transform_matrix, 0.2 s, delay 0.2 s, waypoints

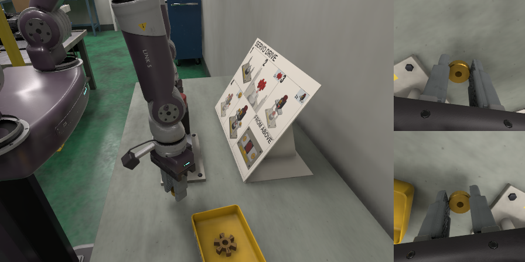R 365 -157 50, 0 0 -100, -60 80 0, 29. L 369 193 51, -1 0 -100, 64 76 0, 29. Base. Camera 379 -579 489, 8 83 -55, 99 -12 -4
right matrix: -0.800 -0.600 -0.004 0.365 -0.600 0.800 -0.003 -0.157 0.005 0.000 -1.000 0.050; gripper: 0.029
left matrix: -0.765 0.644 -0.005 0.369 0.644 0.765 0.001 0.193 0.005 -0.003 -1.000 0.051; gripper: 0.029
base: 0.000 0.000 0.000

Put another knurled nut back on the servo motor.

right matrix: -0.800 -0.600 -0.009 0.365 -0.600 0.800 -0.002 -0.156 0.009 0.004 -1.000 0.059; gripper: 0.019
left matrix: -0.770 0.638 -0.009 0.368 0.638 0.770 0.005 0.193 0.010 -0.002 -1.000 0.060; gripper: 0.000
base: 0.001 0.000 0.000
